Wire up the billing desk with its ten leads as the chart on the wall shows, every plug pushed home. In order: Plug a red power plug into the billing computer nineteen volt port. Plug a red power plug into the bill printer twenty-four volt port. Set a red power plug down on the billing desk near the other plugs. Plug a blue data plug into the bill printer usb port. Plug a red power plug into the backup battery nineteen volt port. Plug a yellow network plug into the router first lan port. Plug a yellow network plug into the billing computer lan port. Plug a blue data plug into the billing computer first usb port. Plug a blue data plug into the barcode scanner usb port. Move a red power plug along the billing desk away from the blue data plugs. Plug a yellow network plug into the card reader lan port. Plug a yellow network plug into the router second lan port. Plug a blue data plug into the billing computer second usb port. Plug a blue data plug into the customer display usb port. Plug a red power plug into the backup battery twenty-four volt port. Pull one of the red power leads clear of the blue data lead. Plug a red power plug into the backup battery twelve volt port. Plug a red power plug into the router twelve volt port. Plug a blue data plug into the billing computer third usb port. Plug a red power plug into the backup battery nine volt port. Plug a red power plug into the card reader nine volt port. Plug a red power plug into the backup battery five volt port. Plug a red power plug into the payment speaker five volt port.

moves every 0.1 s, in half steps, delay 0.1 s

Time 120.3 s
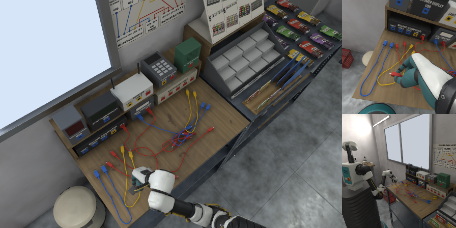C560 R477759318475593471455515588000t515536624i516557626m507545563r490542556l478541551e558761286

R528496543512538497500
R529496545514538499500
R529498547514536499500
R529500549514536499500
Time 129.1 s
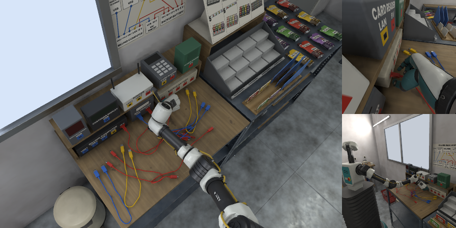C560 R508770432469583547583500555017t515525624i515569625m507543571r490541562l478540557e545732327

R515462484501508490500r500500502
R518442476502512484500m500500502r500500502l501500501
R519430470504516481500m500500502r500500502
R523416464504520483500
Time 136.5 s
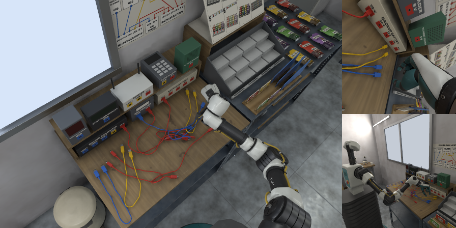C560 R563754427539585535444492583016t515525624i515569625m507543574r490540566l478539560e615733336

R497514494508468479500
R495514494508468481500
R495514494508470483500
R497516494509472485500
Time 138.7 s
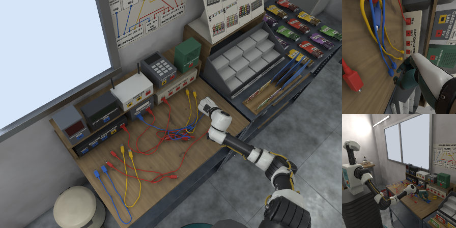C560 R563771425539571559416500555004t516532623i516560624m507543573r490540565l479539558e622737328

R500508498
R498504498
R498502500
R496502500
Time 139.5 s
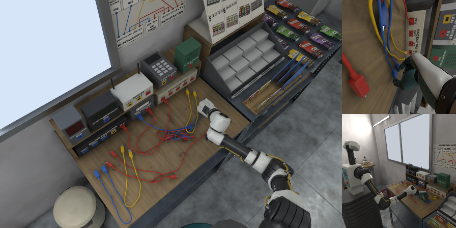C560 R563774425539571559416500555013t515527624i515565625m506543574r490541566l479539560e620740327

Ri500503501
R500510498i500504501
R500510498498502498500i499505502
hold
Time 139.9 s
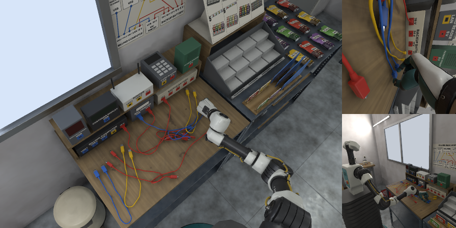C560 R563774425538570560416499555012t515527624i515564625m506543574r490541566l479539560e619740327

Ri500506502
hold
R500510500i500507501
Ri500508501
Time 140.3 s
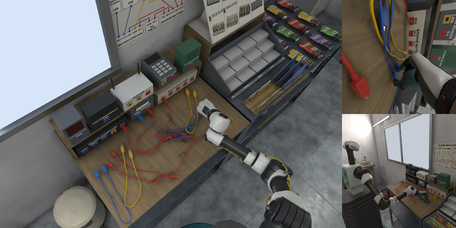C560 R563776425539571559417500555014t515527624i515568626m506543574r490541566l479539560e619741326

Ri500501499
hold
hold
R498498498t500504500i500495500
hold
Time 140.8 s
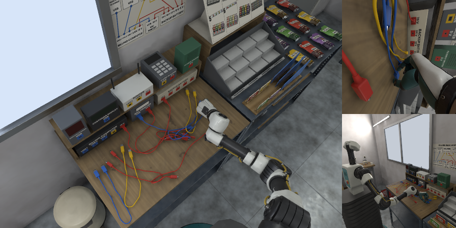C560 R563776425539571559417500555015t515527624i515569625m506543574r490541566l479539560e618741326

R498498500i500495500
Rt500503501i500494500
R500498498i500494500
Rt500503500i501494500
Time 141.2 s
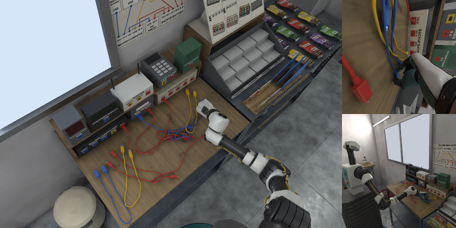C560 R562776426539571559417500555008t515531625i515563626m506543574r490541566l479539560e618741326

Rt500506500i501493500
Rt500503499i500496499
Rt501512496i502487495m500500499r500500499l500500499
Rt502521492i504477490m500500497r500500497l500500497
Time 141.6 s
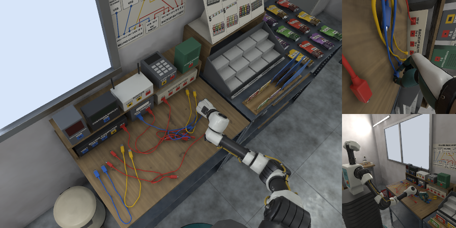C560 R562776426539571559417500555005t515532625i515561627m506543574r490541566l479539560e618741326

Rt503528489i505472487l501500497
Rt503527489m500500497r500500497
Rm500500497r500500497l501501498
R500498498500498498500m500500497l501500498
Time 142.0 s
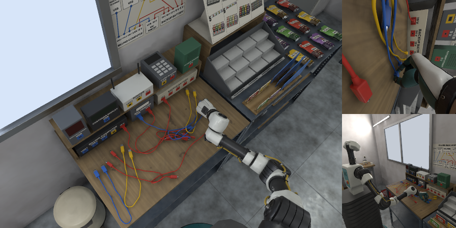C560 R562776426539571559417500555003t515534624i516560626m506544571r490540563l479539557e618741326

R502496500497492494500m500500497r500500497l500500498
R502490500497488490500m500500497l500500498
R502480500499482486500m500500497r500501497l500500498
R498468498500478484500t504518493i502479491m500500497l500501498
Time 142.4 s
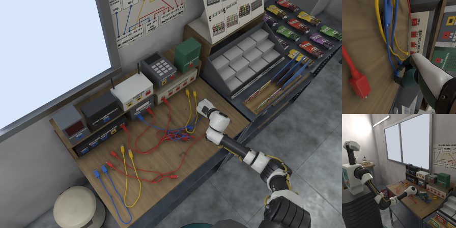C560 R563775426539570560414504552002t514535624i517560626m506544567r490540560l479540554e619740327

R494460499500472482500t504511497i501486495m500500497r500501497l500501498
R482462502499470488500i501486495
R465472511498468498500m500501498r500501498l500501499
R449480517497466508500t502514496i501487496l500501499
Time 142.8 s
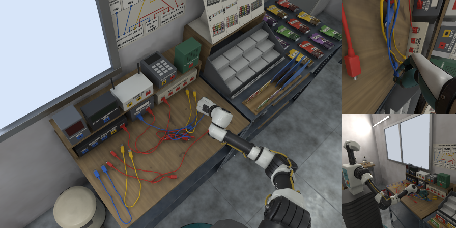C560 R560768427533566568406514533004t516533625i516560626m506544564r490541557l478541552e622734332

R441486518495468515500t502515495i502486495r499502499
R445492515498472516500t502518494i503483494
R455500512500474516500t502520493i503480493
R471514507499476512500t502522492i503478491
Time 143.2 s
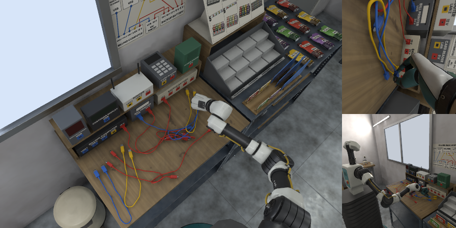C560 R550767430515569571401507514004t516533625i516560626m506545563r490543556l478542551e618734334

R486526501497480508500t502520493i503480492
R496534496496484504500t502518494i503483493
R500528496498486502500t501513496i502487496
R502516498
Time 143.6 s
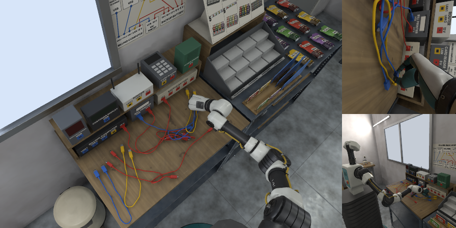C560 R545773432499571571400500498004t516533625i516559626m506545563r490543556l478542551e616734335

R502504498
Ri502485495
R500496496
hold
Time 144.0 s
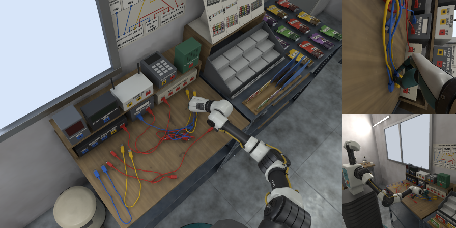C560 R545775432497571571400500496004t516533625i515560626m506545563r490543556l478542551e616734335

hold
hold
hold
R502498498500498500500
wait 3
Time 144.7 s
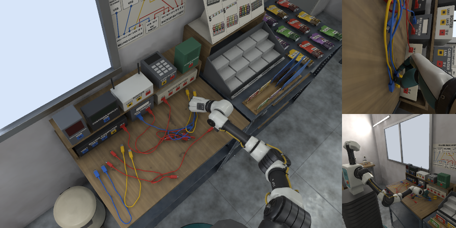C560 R545775432497571570400500495004t516533625i515560626m506545563r490543556l478542551e616734335

Rt500512497i502487496m500500501r500500501l500500501
Rt500504498i501496498m500499505r500500503
Rt500495499i500505499m500499510r500498507l501499504
Rt500492500i500508500m500500507r500497508l501498505
Rt500492500i499509500m500500503r500498506
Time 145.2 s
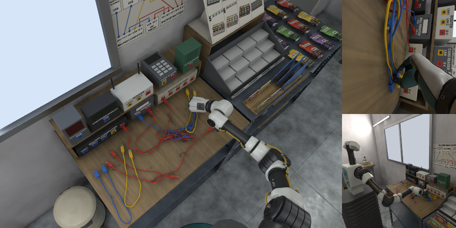C560 R545775432497571570400500495006t515532624i516561626m507544567r490542559l478541552e616734335

Ri499506500m500500502r500499503
Rt500498500i500502500m500499503r500500502l500500502
R500496496m500500502
R500490496i500499500m500500502l500500502
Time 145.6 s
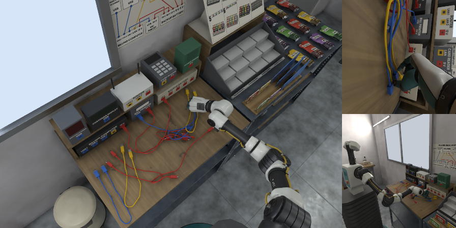C560 R545775432497571570400500495017t515525624i515569626m507543573r490540565l478540557e616734335

R500482496
R500464498
R500442498
R500428498
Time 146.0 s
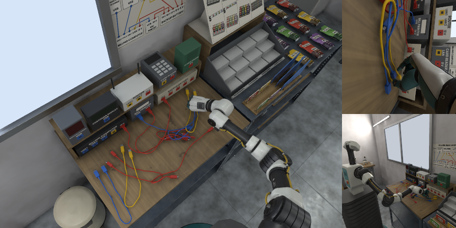C560 R545772432497571570400500495017t515525624i515569626m507543574r490540566l478540559e617732336

R500430496
R500442496l501499501
R500458496
R500474496
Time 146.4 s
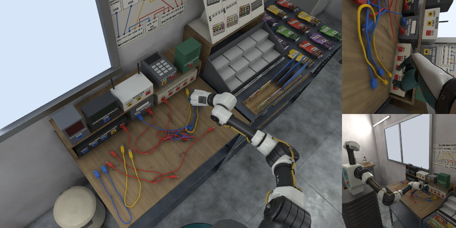C560 R545758432497571571400500495017t515525624i515569626m507543574r490540566l478539559e623724340

R500486498
hold
hold
hold
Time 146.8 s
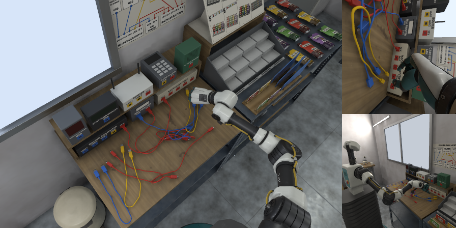C560 R545756432497571570400500495017t515525624i515569626m507543574r490540566l479539560e623723340

hold
B501503500
B503513500
B506527500
B510540501
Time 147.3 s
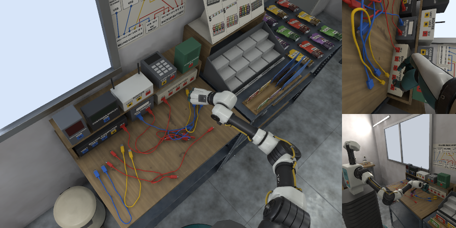C560 R544757430496571570400500495017t515525624i515569626m507543574r490540566l479539560e621723339

B512550501
B514557501
B514559501
B514557501
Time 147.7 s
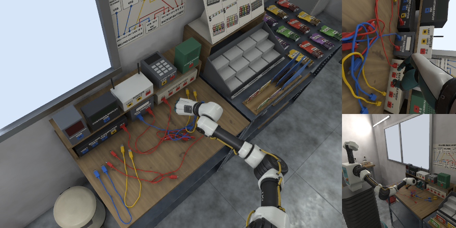C560 R525756414497571571400500495017t515525624i515569626m507543574r490540566l479539560e606723325

B513553500
B510543500
B507531501
B504517501
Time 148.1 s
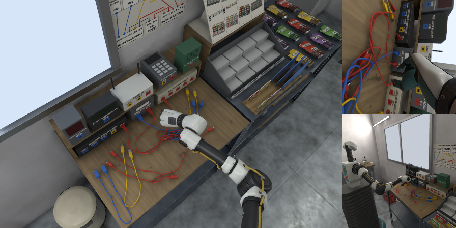C560 R507756399496571571400500495017t515525624i515569626m507543574r490540566l479539560e586723308

hold
hold
hold
hold
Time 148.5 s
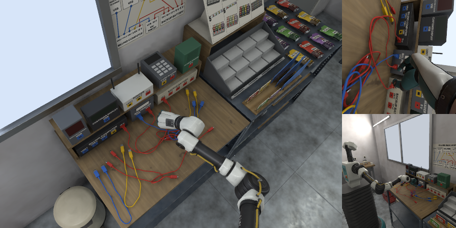C560 R508757399496571570400500495017t515525624i515569626m507543574r490540566l479539560e585723307

hold
hold
hold
hold
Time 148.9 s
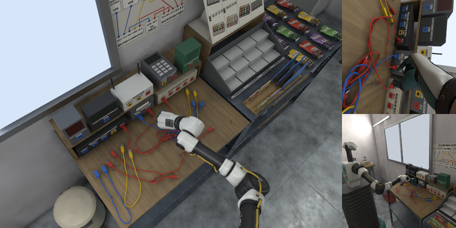C560 R506756398496571571400500495017t515525624i515569626m507543574r490540566l479539560e585723307

hold
hold
R492492477498504500500t500504500i500495500
R482490458496510500500
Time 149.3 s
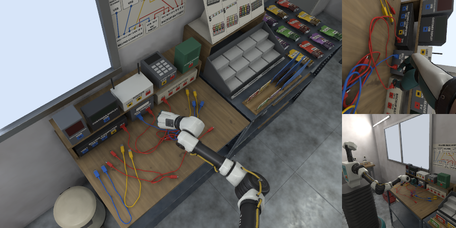C560 R506756397497571570400500496015t515525624i515568626m507543574r490540566l479539560e585723307

R477490446492518499500t500504500i500494500
R474492444488526499500t500504500i500495500
R472488444486530501500t500504500
R472490440484534504500
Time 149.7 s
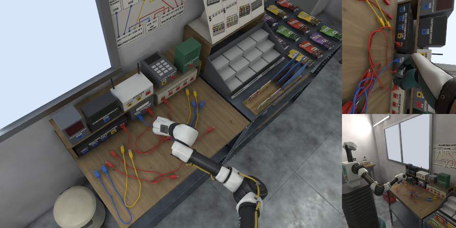C560 R502755386507576564401500512007t515531624i515561626m507543574r490540566l479539560e582730303

R472490440484536504500i501496499
R474492444484536504500t500506498i501491497m500500498r500500498l500501498
R475492450484534504500t500501499i500498499m499500500r501500500l500501500
R477494454484534506500t500500501i500503501l500500501
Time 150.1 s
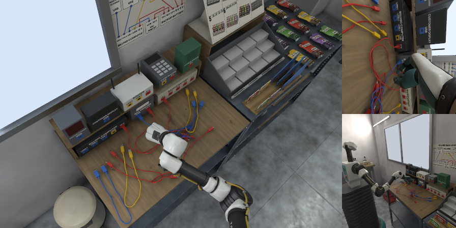C560 R498754376518583553406500533000t515534623i516555624m507543573r490540565l479539559e573738299

R480498460486536505500i499506502m500500501r500500501l500500501
R482502464487536507500t500499501
R487506469487534507500
R490508477487534509500
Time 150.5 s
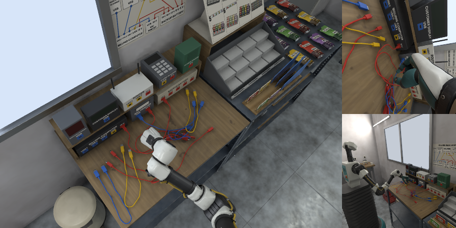C560 R494755367526589537418500557004t515533625i516560626m506543574r490540566l478539560e556748292

R492512483489532509500
R495514488491528509500
R497520490493522507500
R499524494494518505500
